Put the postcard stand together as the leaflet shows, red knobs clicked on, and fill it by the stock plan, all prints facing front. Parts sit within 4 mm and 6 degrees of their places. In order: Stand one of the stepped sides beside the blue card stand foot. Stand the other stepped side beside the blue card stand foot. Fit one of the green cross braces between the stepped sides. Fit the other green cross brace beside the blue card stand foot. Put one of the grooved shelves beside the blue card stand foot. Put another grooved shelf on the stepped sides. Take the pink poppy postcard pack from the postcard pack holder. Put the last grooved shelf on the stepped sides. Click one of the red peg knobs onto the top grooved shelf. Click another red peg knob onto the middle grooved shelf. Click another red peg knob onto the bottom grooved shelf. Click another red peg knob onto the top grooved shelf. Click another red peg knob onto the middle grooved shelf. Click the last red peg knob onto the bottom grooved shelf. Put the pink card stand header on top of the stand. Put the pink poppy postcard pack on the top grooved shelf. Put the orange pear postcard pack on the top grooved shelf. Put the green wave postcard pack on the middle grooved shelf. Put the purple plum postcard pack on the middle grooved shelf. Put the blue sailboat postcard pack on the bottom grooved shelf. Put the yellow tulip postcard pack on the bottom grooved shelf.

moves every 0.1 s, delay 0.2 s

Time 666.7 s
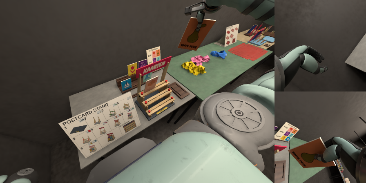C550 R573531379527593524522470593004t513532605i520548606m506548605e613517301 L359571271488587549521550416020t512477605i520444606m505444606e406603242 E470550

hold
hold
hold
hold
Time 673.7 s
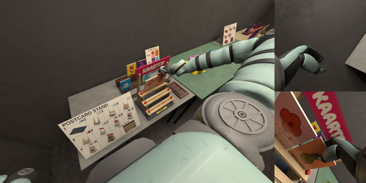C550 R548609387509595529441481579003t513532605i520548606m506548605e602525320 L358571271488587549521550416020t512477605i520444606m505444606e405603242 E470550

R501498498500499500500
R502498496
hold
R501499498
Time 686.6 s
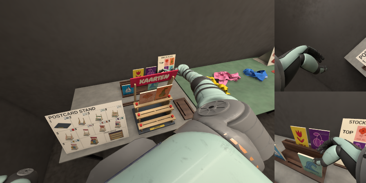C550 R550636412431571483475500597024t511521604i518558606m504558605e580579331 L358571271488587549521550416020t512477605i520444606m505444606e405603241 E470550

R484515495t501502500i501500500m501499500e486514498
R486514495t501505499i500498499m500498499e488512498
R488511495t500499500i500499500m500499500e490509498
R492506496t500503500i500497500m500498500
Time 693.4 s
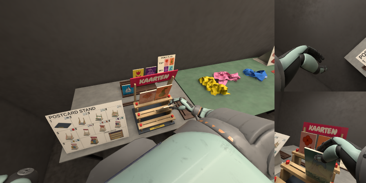C550 R552615325425564516474449582003t513530605i520547605m505544606e584604228 L358571271488587549521550416020t512477605i520444606m505444606e405603242 E470550

hold
hold
R501499501
R502499502
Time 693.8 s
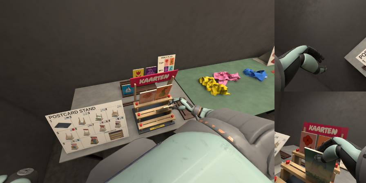C550 R552615325425564516474449582003t513530605i520547605m505544606e584604228 L358571271488586549521550416020t512477605i520444606m505444606e405603242 E470550

hold
hold
hold
R500498499503500501500e499499499
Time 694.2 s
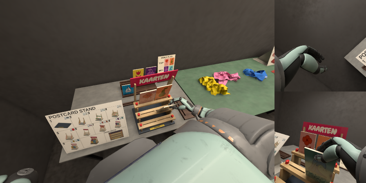C550 R552615325425564516474449582003t513530605i520547605m505544606e585604229 L358571271488586549521550416020t512477605i520444606m505444606e405603242 E470550

R500498499505500502500e498499497
R501498499505500501500
R501499500505500501500e500499498
R500499500
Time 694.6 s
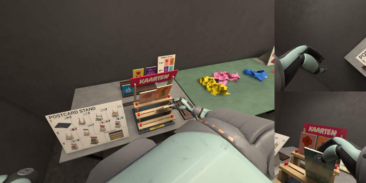C550 R553615325424562520475444579003t513530605i520547605m505544606e584604228 L358571271488586549521550416020t512477605i520444606m505444606e405603242 E470550

hold
hold
hold
hold
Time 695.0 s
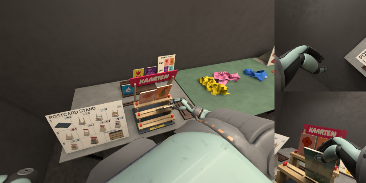C550 R552615325423561521475442578003t513530605i520547605m505544606e584604228 L358571271488586549521550416020t512477605i520444606m505444606e405603242 E470550

hold
R499502500
R499505499e501498498
R499505499501500500500e504496498
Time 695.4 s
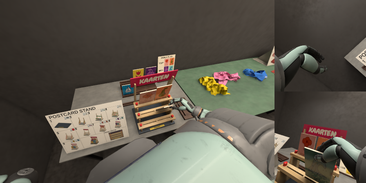C550 R552616325423561521475442578003t513530605i520547605m505544606e584604228 L358571271488586549521550416020t512477605i520444606m505444606e405603242 E470550

R500503500e505496499
R501502499e505496498
R501501497e505495497
R501500496e503496496
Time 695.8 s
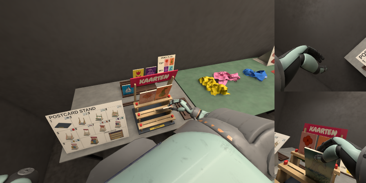C550 R552618325423560522475441577003t513530605i520547605m505544606e586603227 L358571271488586549521550416020t512477605i520444606m505444606e405603242 E470550

R501499498499500500500
R498497508492500498500
R495494517485500496500
R494494522483500495500
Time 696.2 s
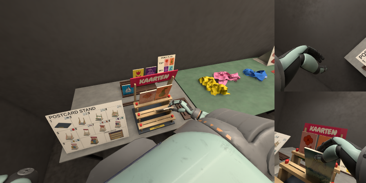C550 R552618325424562518475446580003t513530605i520547605m505544606e590601228 L358571271488586549521550416020t512477605i520444606m505444606e405603243 E470550

R494495523484500495500
R495496521485501496500
R495499518487501496500
R496500514490501497500
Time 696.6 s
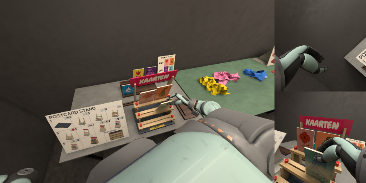C550 R549617334429570501472470591003t513530605i520547605m505544606e606594243 L358571271488587549521550416020t512477605i520444606m505444606e405603242 E470550

R498501509493501498500
R499500504497500498500
hold
R500499500500500500500
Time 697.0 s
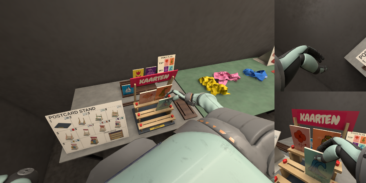C550 R548618338431572494471481594003t513530605i520547605m505544606e612591252 L358571271488587549521550416020t512477605i520444606m505444606e405603242 E470550

hold
hold
R499499501500498500500
R499499503500496500500
R499499503500496500500
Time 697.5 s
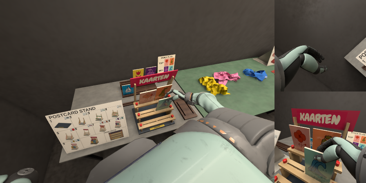C550 R548618339431572493471481594003t513530605i520547605m505544606e612591253 L358571271488586549521550416020t512477605i520444606m505444606e405603242 E470550

R499499502
R500499499500499500500
R501499495
hold
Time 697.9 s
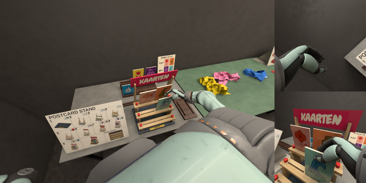C550 R548618339432572490467481592003t513530605i520547605m505544606e613591255 L358571271488587549521550416020t512477605i520444606m505444606e405603242 E470550

hold
hold
hold
Rt500499500i500501500m500501500
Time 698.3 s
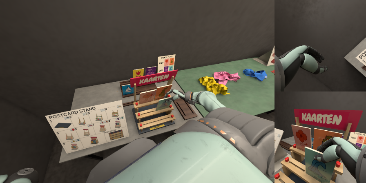C550 R548618338432572490467481592003t513530605i520547605m505544606e613591254 L358571271488587549521550416020t512477605i520444606m505444606e405603242 E470550

hold
hold
Rt500499500i500501500m500501500
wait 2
Ri500501500m500501500
hold
Rt499500500
Ri500501500m500501500
hold
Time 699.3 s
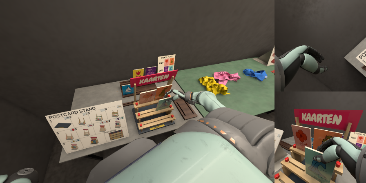C550 R548618338432572490466481592007t513528605i520549605m505547606e613591254 L358571271488587549521550416020t512477605i520444606m505444606e405603242 E470550

hold
Rt500499500i500501500m500501500
hold
R499499499
Ri500501500m500501500
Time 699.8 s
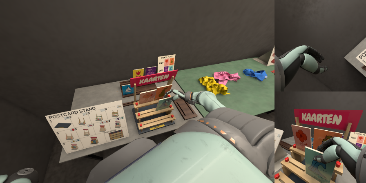C550 R548618338432572490466481592009t513528605i520550605m505548606e613591254 L358571271488587549521550416020t512477605i520444606m505444606e405603242 E470550

hold
hold
Ri500501500m500501500
hold
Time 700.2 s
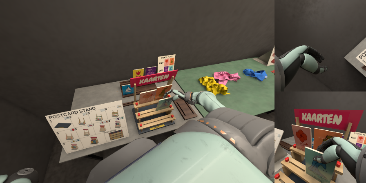C550 R548618338432572490466481592010t513527605i520551605m505549606e613591254 L358571271488587549521550416020t512477605i520444606m505444606e405603242 E470550

Rt500499499i499502500m499502500
Ri499502500m499502500
Rt500498499i499502500m499502500
Rt499496500i499502500m499502500
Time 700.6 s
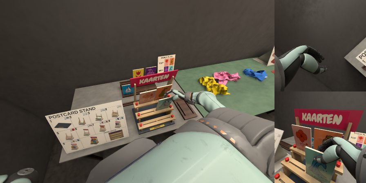C550 R548618338432572490466481592012t513527605i520553605m504550606e613591254 L358571271488587549521550416020t512477605i520444606m505444606e405603242 E470550

Rt499495500i499502500m499502500
Ri499503500m500502500
Ri499503500m500502500
R500499499m500502500
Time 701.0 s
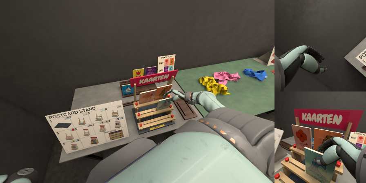C550 R548618338432572490466481592019t512523604i518555605m503552606e613591254 L358571271488587549521550416020t512477605i520444606m505444606e405603242 E470550

R500499498t500499500m500502500
R500498498m500502500
R500498498m500502500
Rm500502500
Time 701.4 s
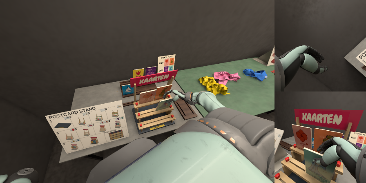C550 R548618338432572490466481592022t512521604i518558605m503555606e613591253 L358571271488587549521550416020t512477605i520444606m505444606e405603242 E470550

Rm500502500
hold
Rm500501499
R500499500t501505500i502496500m502494499
R500499501
Rt501505500i502495500
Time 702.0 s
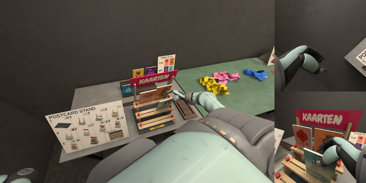C550 R548618337432572490466481592024t512521604i518558605m504557605e613591253 L358571271488587549521550416020t512477605i520444606m505444606e405603242 E470550

R499498501t501505500i501495500m500495500
R499498501t500504500i500495500m500495500
R500499501t500504500i500495500m500495500
R500499500t500504500i500494500m500495500
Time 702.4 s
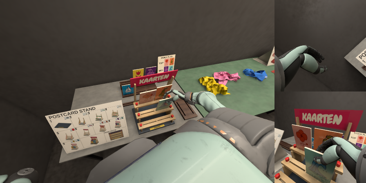C550 R548618338432572490466481592011t513527604i520552605m505550605e613591254 L358571271488587549521550416020t512477605i520444606m505444606e405603242 E470550

Rt500504500i500494500m500495500
Rt500501500i500498500m500499500
Rt500503499i499499499m500500499
hold
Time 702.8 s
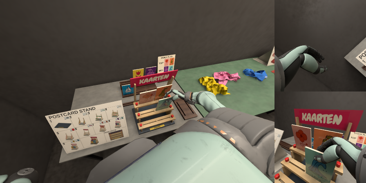C550 R548618338432572490467481592004t513530605i521547606m505545606e613591254 L358571271488587549521550416020t512477605i520444606m505444606e405603242 E470550

hold
hold
Rt500499500i500501500m500501500
Rt501499500
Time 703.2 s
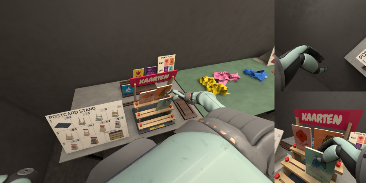C550 R548618338432572490466481592005t513530605i520548606m505546605e613591254 L358571271488587549521550416020t512477605i520444606m505444606e405603242 E470550

hold
Rt501499500i500501500m500501500
Rt500499500
hold
Rt499499500i500501500m500501500
Rt499499500
hold
Rt500499500i500501500m500501500
Rt500499500
Rt500499500
Rt499496500i499502500m499502500
Ri499502500m499502500
Rt499496500i499502500m499502500
Rt499496500i499502500m499502500
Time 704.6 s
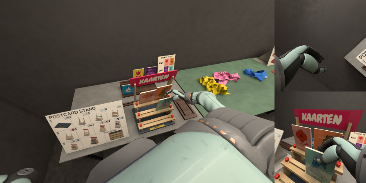C550 R548618338432572490466481592013t512525605i519552606m505549605e613591254 L358571271488587549521550416020t512477605i520444606m505444606e405603242 E470550

Rt500497500i499502500m499502500
Ri499502500m499502500
Ri499502500m500502500
R501497500i500502500m500503500
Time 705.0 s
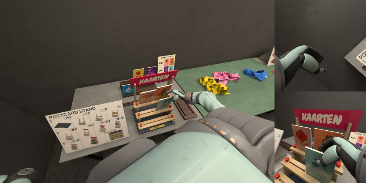C550 R548618338432572490466481592020t512521605i518554606m504552605e613591254 L358571271488587549521550416020t512477605i520444606m505444606e405603242 E470550

R505490501i500502500
R509482502i500502500m500503500
R511478503m500503501
R513477503
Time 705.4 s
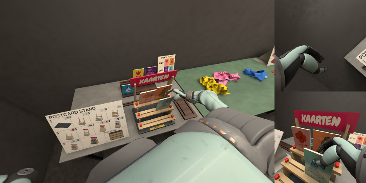C550 R550614339432572490466481592022t512521605i518556606m504555605e615588254 L358571271488587549521550416020t512477605i520444606m505444606e405603242 E470550

R518475502499503498500m500502500
R524475500497506495500
R532477504496508492500e514469496
R538481512495509490500e513470502
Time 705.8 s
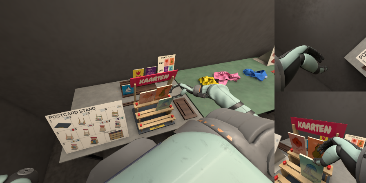C550 R559603340434575491470485594024t512521605i518557606m504557605e620578254 L358571271488587549521550416020t512477605i520444606m505444606e405603242 E470550

R532488526496510489500
R520496539497509488500
R508502547497508489500
R499505551498507491500
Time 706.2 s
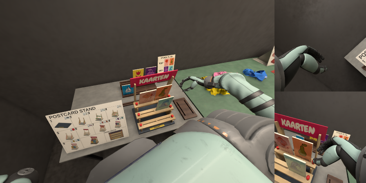C550 R572599351446584494482495598024t512521605i518557606m504558605e625566262 L358571271488586549521550416020t512477605i520444606m505444606e405603243 E470550

R493506551499506492500
R490506549500505492500
R488507548500505492500
R487509547500505493500
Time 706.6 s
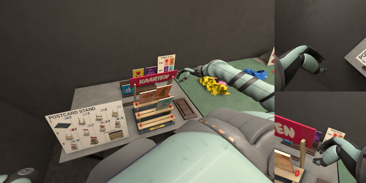C550 R571602372456590495490500599024t512521605i518557606m504558605e624558285 L358571271488587549521550416020t512477605i520444606m505444606e405603242 E470550

R487511546501504493500e479499547
R488514546501504492500e476513542
R488519542501504493500
R488523535502504493500
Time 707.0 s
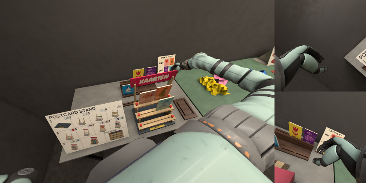C550 R566608394466594497496502600024t512521605i518557606m504558605e615558306 L358571271488587549521550416020t512477605i520444606m505444606e405603242 E470550

R490523522502503494500
R494520510501502496500
R497511502501501497500
hold
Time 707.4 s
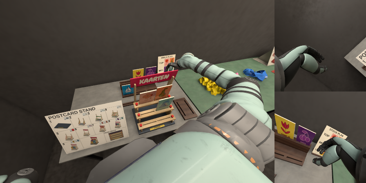C550 R563618404473596499501501600024t512521605i518557606m504558605e607567315 L358571271488587549521550416020t512477605i520444606m505444606e405603241 E470550

hold
R500499499
B500499501
B496492509
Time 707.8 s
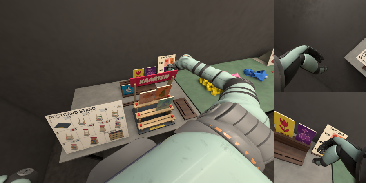C550 R563619405474597500501500600024t512521605i518557606m504558605e606568315 L358571271488587549521550416020t512477605i520444606m505444606e405603242 E470550

B488480523
B481468537
B477459547
B474453553
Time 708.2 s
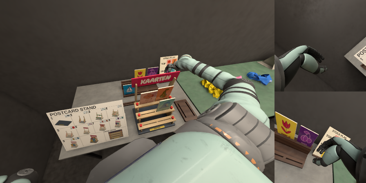C550 R564619404475597500501500600024t512521605i518557606m504558605e611568314 L360572270489587549521550416020t512477605i520444606m505444606e409603240 E470550

B474453553
B477459547
B482469537
B490482522
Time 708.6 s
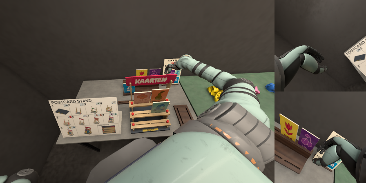C550 R562619405474596500501500600024t512521605i518557606m504558605e603568317 L358570271487586549520551416020t512477605i520444606m505444606e402603243 E470550

hold
hold
hold
hold
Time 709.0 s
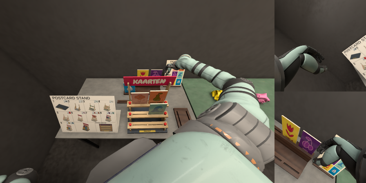C550 R561619405475597500501500600024t512521605i518557606m504558605e605568315 L357571270488586549521550416020t512477605i520444606m505444606e404603241 E470550

R505500499500500501500
hold
hold
hold
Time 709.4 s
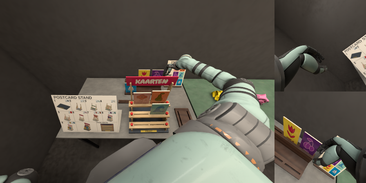C550 R562619405474597500501500600024t512521605i518557606m504558605e606568315 L358571271488587549521550416020t512477605i520444606m505444606e405603241 E470550

hold
hold
R497487503
R496478510
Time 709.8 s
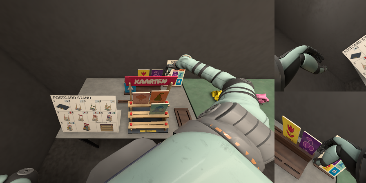C550 R562619405474597500501501600024t512521605i518557606m504558605e606568315 L358571271488587549521550416020t512477605i520444606m505444606e405603242 E470550

R491480522
R485488533
R481500535
R481509531
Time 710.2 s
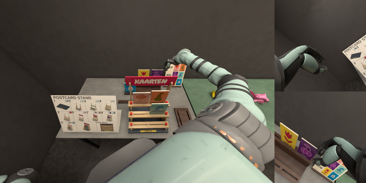C550 R558612415474597500501501600024t512521605i518557606m504558605e598568324 L358571271488587549521550416020t512477605i520444606m505444606e405603242 E470550

R486514519
R492514507
R497508500
R500502498
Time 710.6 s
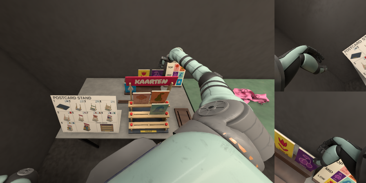C550 R553618424474597499501501600024t512521605i518557606m504558605e587572330 L359571270488587549521550416020t512477605i520444606m505444606e406603241 E470550

hold
hold
hold
hold
